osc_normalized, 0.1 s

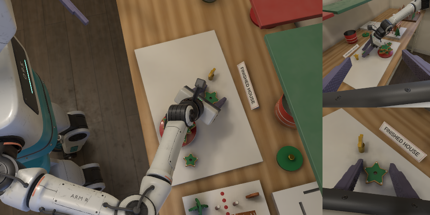R 641 -108 888, 58 37 -72, 53 -85 0, 66. L 388 152 1158, 42 -81 -40, -88 -47 4, 128. Base. Camera 370 -495 1964, 8 35 -93, 94 -33 -4

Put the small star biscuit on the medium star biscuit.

[0.000, 0.000, 0.000, 0.000, 0.000, 0.000, 0.03, 0.000, 0.000, 0.000, 0.000, 0.000, 0.000, -1.00, 0.000, 0.000, 0.000]
